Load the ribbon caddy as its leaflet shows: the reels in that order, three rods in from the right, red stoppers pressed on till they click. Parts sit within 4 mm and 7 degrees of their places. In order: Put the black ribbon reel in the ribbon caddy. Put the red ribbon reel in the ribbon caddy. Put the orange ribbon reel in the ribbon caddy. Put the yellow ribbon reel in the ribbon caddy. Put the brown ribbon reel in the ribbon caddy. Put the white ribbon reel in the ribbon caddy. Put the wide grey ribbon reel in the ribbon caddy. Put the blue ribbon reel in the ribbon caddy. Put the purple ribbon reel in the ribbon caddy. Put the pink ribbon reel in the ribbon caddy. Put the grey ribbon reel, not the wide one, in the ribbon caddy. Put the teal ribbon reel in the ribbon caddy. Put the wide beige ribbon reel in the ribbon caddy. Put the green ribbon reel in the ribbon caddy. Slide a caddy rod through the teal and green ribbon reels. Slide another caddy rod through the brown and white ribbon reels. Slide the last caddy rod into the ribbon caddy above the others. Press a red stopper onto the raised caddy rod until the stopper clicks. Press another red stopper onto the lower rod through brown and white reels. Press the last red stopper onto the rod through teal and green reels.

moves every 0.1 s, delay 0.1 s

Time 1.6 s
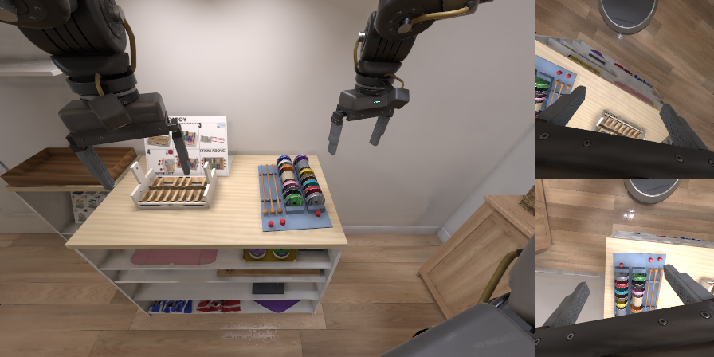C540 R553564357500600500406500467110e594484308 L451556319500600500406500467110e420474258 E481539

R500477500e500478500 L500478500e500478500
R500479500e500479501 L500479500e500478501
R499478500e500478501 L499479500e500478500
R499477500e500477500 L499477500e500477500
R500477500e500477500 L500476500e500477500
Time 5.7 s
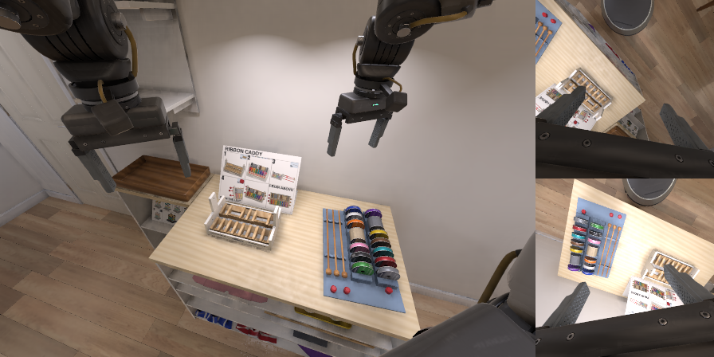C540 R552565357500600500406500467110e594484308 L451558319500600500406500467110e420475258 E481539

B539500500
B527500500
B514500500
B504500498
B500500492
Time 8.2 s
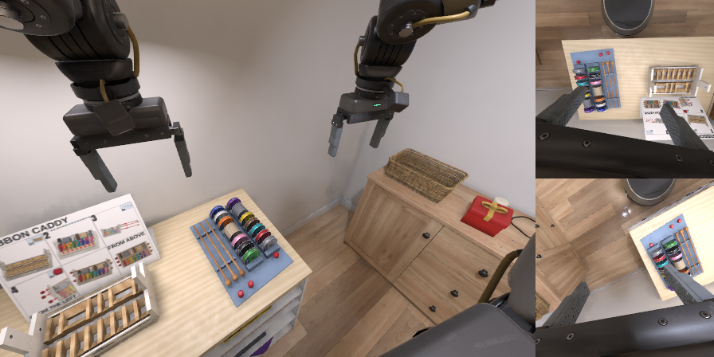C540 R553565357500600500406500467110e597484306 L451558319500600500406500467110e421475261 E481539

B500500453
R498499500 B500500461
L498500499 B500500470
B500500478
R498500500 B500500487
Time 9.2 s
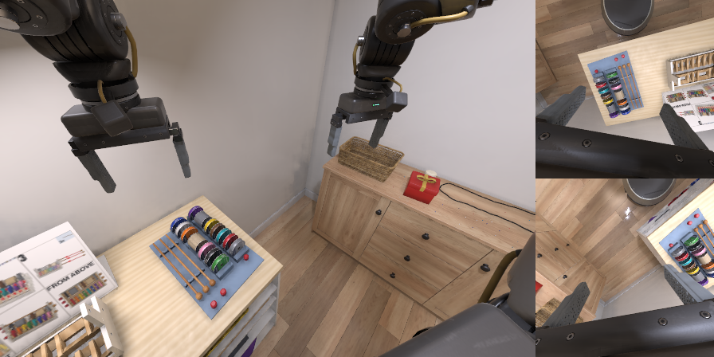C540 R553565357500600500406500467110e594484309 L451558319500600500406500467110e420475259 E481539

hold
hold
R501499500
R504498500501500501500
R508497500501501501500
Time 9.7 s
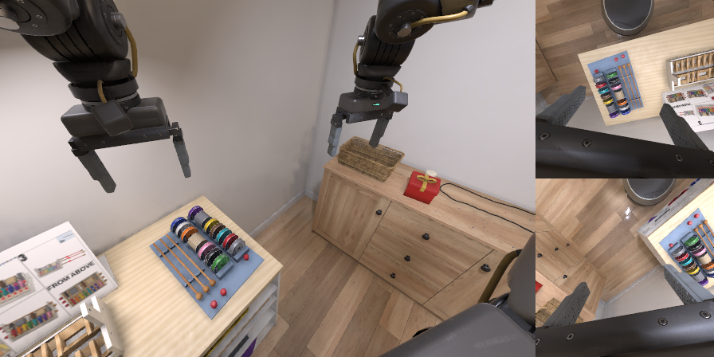C540 R553565358500600500406500467110e594484309 L451558319500600500406500467110e420475259 E481539

R512495500501501502500
R517494500502501503500
R521493500503502503500
R524493499503502504500e523502483
R526493498503502505500e525503480
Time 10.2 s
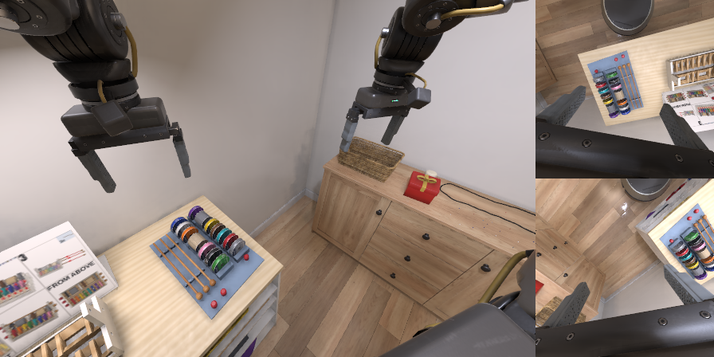C540 R562562358494600504405496469110e604486303 L451558319500600500406500467110e420475259 E481539

R528494496503502505500e529506479
R530496495504502506500e532510478
R531498495504501507500e535514477
R531500494504500508500e536518477
R530503492504500509500e537522477
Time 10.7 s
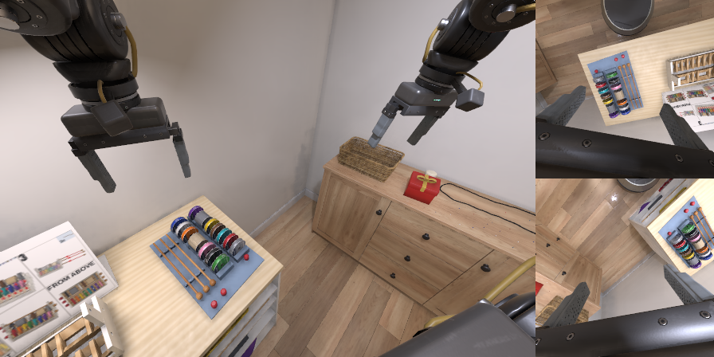C540 R576560356484598510405488471110e617489294 L451558319500600500406500467110e420475259 E481539

R527507491504499509500e537527477
R523511491504498510500e536532479
R518515491504496511500e535537482
R512518492504495512500e533542485
R506520493504493512500e530545489
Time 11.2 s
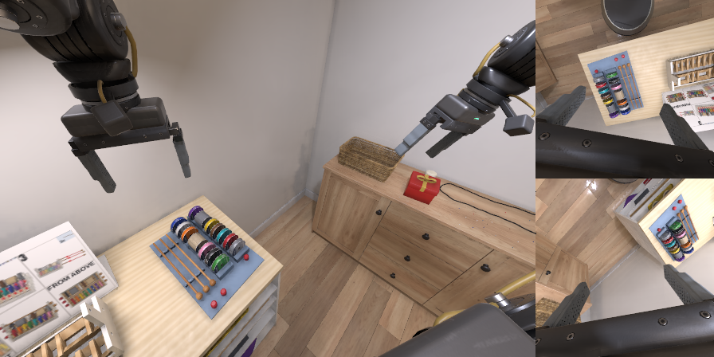C540 R588566351463592517411471465110e639509281 L451558319500600500406500467110e420475259 E481539

R499522494505492512500
R490523496505489512500
R481523497505487512500
R473522499506485512500e512553513
R467521500507484511500e507553519
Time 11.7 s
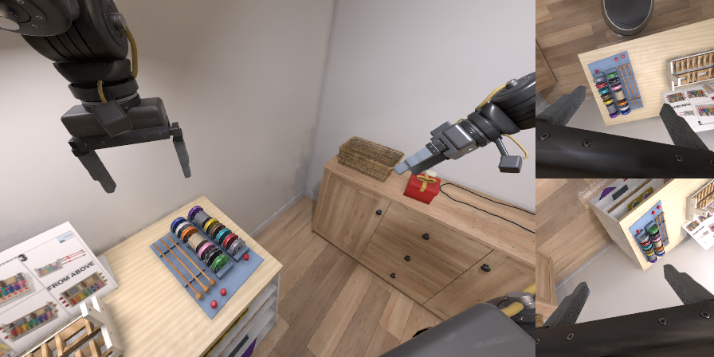C540 R582578349441579515428457445110e650535282 L451558319500600500406500467110e419475259 E481539

R463519500508483509500e501549524
R462519500508482507500e495541528
R461519500508481505500
R463521500508481503500e488529531
R467523500507481500500e486522531
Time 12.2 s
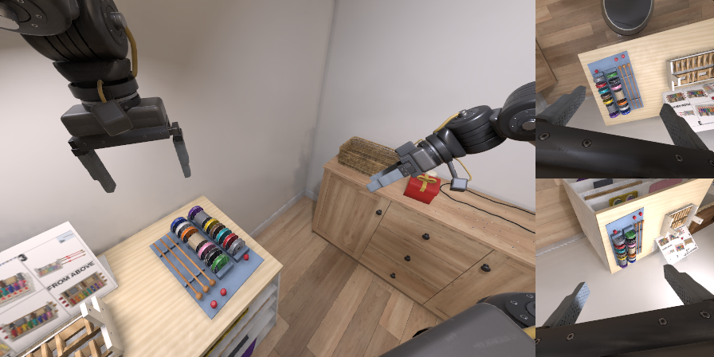C540 R565587349430571506452459422110e648552293 L451558319500600500406500467110e420475259 E481539

R471524499507481498500e485512530
R474524499508481496500e484506530
R476524498508481494500e482501530
R480522498509481493500e481498527
R483519498509481492500e481493527
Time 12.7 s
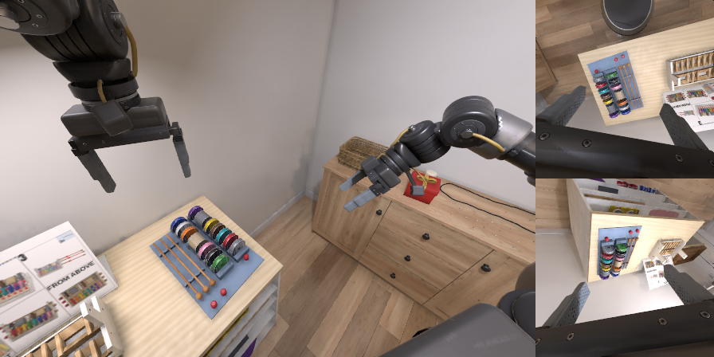C540 R551599349434575492479472406110e640558308 L451557319500600500406500467110e420475259 E481539

R487517499509481491500e481488526
R491515500509482490500e479484523
R496514501509483490500e481480519
R500512502509483489500e483480518
R504509504509484489500e483477515
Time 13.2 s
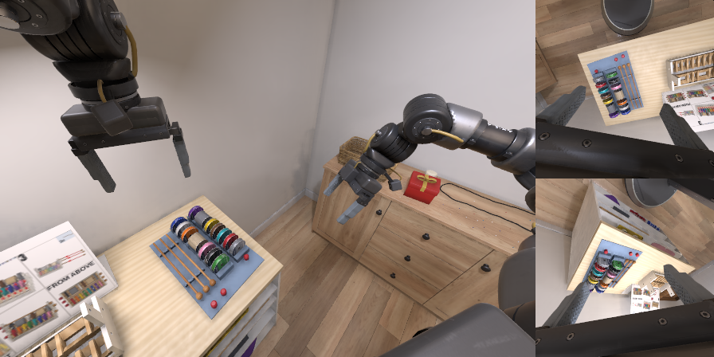C540 R547607349451586486508489401110e631552320 L451558319500600500406500467110e420475259 E481539

R507507505508485488500e482475514
R511504506508486488500e485474510
R513502507508487488500e485474508
R515501507507489489500e487475505
R517499508506490489500e489475503
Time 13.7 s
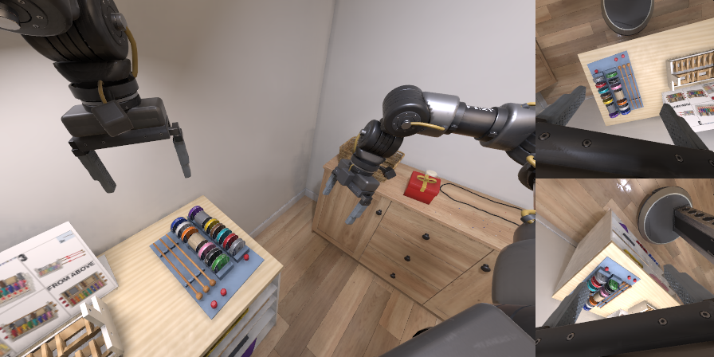C540 R552610352474596490533499406110e622538327 L451558319500600500406500467110e420475259 E481539

R518497508506491489500e490478502
R518496508506492490500e491478500
R518496507505493491500e492480499
R516495506504494492500e493482498
R515494505503496492500e494486499
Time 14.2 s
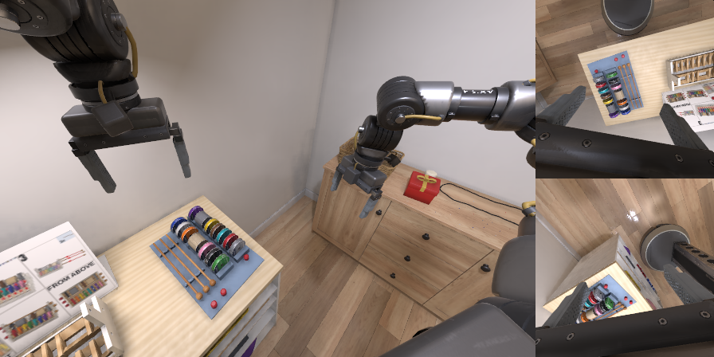C540 R560609356490599496545501411110e618529327 L451558319500600500406500467110e420475259 E481539

R513495505503497494500e495487498
R510496504502497495500e496488498
R508497502502498496500e497492499
R505497501e498495499
R502499501500499499500
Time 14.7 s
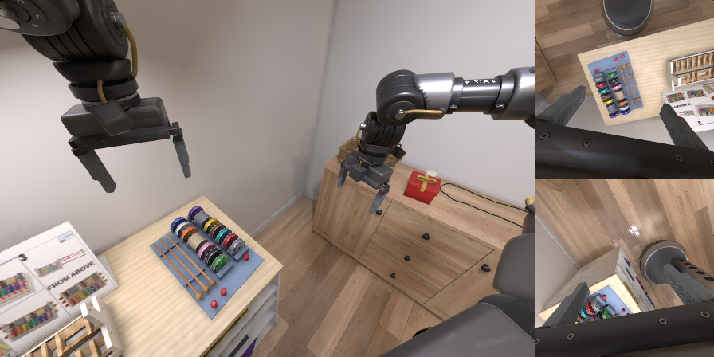C540 R566607358499600500550500413110e616523326 L451558319500600500406500467110e420475259 E481539

hold
R500500500
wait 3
R500499499500500500460 L500501500500499500460
R500499499501500500460 L500507502500496499460
R500499500501501500460 L499515505500492498460
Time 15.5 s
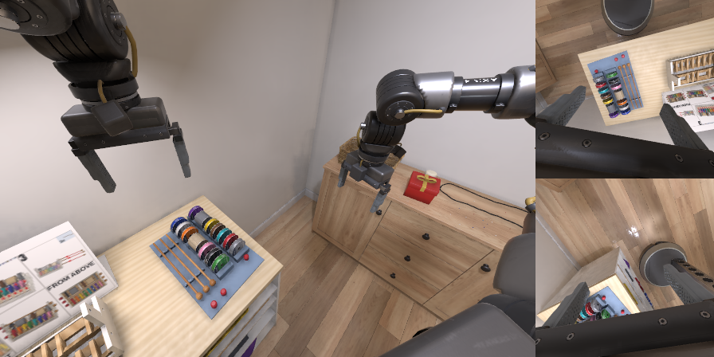C540 R566606358500600500550500414110e616522326 L451558319500600500406500466110e419475260 E481539

R500500500500501500460 L498525508499487497460
R500500501500500499460 L498531511499483497460
R500500501500500499461 L498535512499481496460
R500500500500500500500 L498537512500480496472
L499537512500480496500
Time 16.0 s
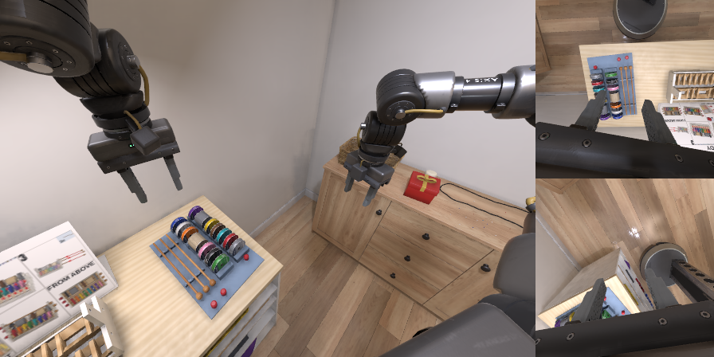C540 R566606358501600500550500413050e616522326 L450570323505600499416503446046e414482268 E481539

L500537511500480496500
L499536511500480496500
L498536512500480496500
L498536513499480496500
L499537513499480496500
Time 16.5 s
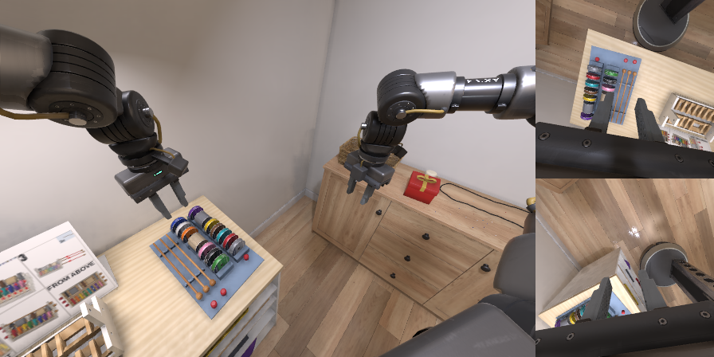C540 R567606358500600500550500413040e616522326 L449589329511599501441508420033e406496279 E481539

L499537513500480496500
L499537512500480496500
L498536512500480496500e491528514
L498536512500480496500e492528513
L498536513500480496500e492530513
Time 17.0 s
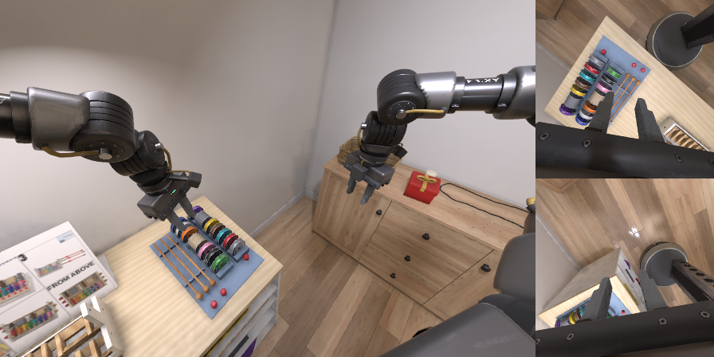C540 R567606358500600500550500413040e616522326 L449608336517598505473510404033e400511288 E481539

L498537513500480496500e492532512
L498536513500480496500
L499537512500480496500
L499537513500480496500
L498537513499480496500
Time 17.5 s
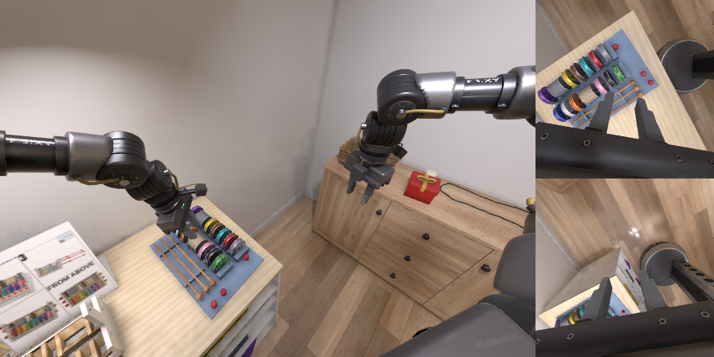C540 R567606358500600500550500413040e616522326 L448629343522597512512509401033e397530295 E481539

L498536513499480496500
L498536513500480496500
L498536513500480496500
L498537513500479496500
L498537513500480496500
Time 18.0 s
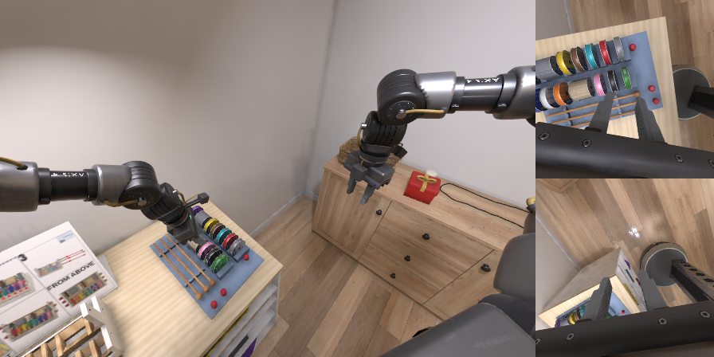C540 R567606358500600500550500413040e616522326 L447647350523596518546505412033e396548298 E481539

L498536512500480496500
L497535512500481496500
L498532511500482497500
L498525509500486498500
L499517506500490498500
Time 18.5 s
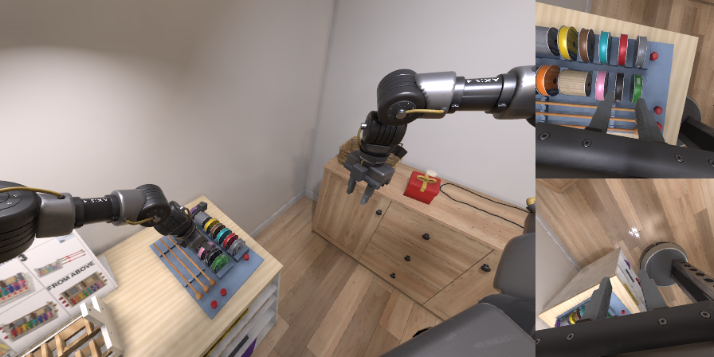C540 R567606358500600500550500413040e616522326 L446665356522594525573501432033e398565299 E481539

L499509503
hold
hold
hold
L499509501
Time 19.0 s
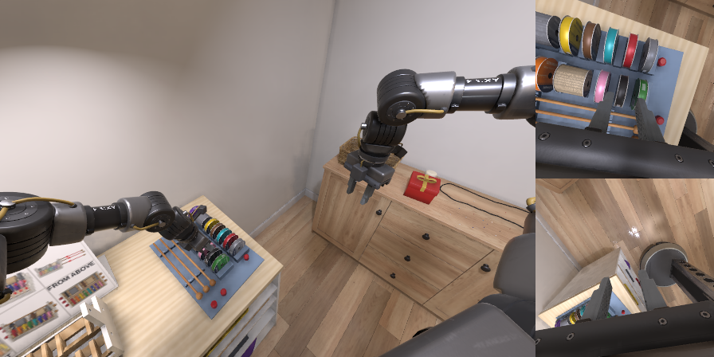C540 R567606358500600500550500413040e616522326 L446668357522594526577500436033e398567299 E481539

L499520502e507512501
L500529501
L500532502501500500500
L499531501
L500527500
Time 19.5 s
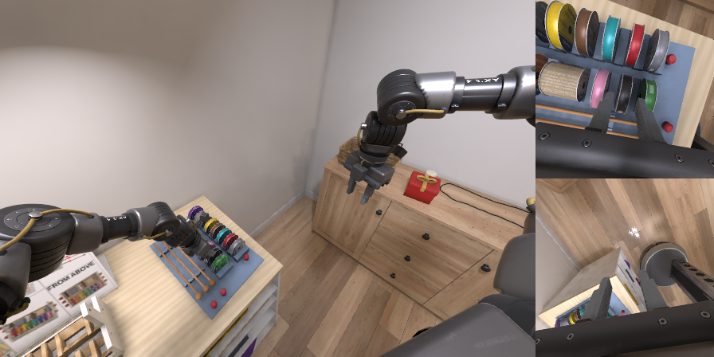C540 R567606358500600500550500413040e616522326 L445680358522594526577500436033e402574300 E481539

L500520500
L500514499
hold
hold
hold
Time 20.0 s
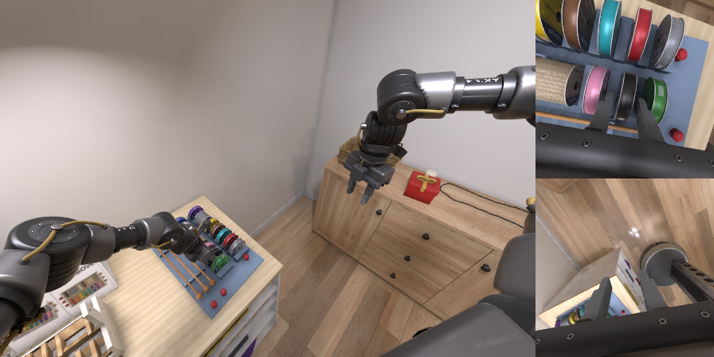C540 R567606358500600500550500413040e616522326 L446688358522594527577500436033e405582299 E481539

L499500500500500500478
hold
L500500500
hold
hold
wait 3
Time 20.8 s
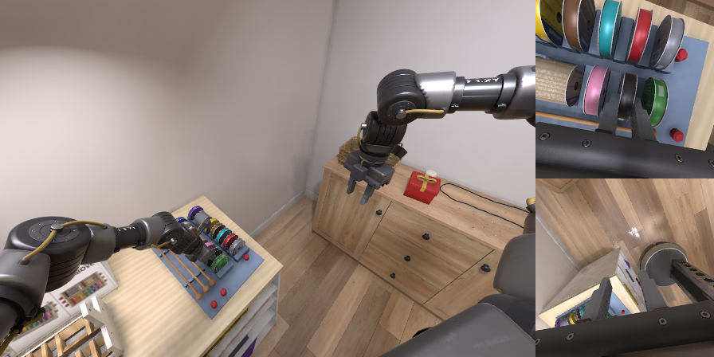C540 R567606358500600500550500413040e616522326 L446688358522594527577500436018e405582299 E481539

L500498500
L500489500
L500479500
L499472499499498500500
L497470496498495500500
L493470486496490500500
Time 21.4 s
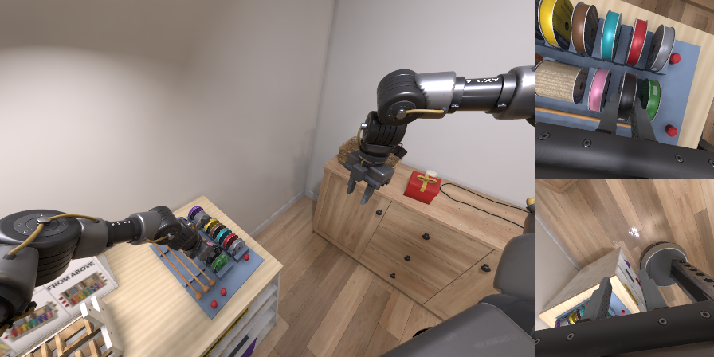C540 R567606358500600500550500413040e616522326 L445681358521594527578500437018e402576299 E481539

L486473474495486500500
L480479462495485499500
L475485453495486499500e464483482
L473491449495488499500
L472495448496489500500
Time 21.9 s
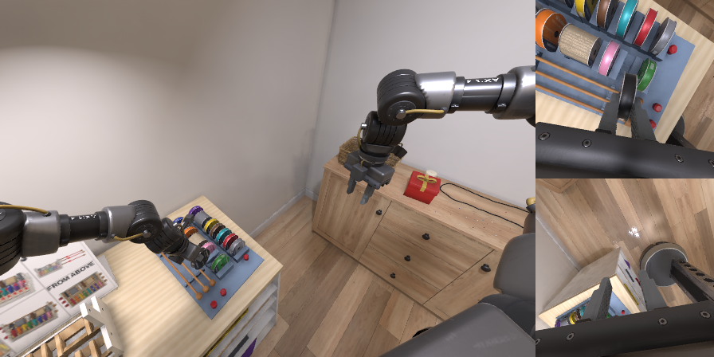C540 R567606358500600500550500413040e616522326 L438669344516596524589496455018e388566294 E481539

L473498448496489500500
L473499448495489500500
L474499449495488499500
L473499448495488500500
L472499448495487500500
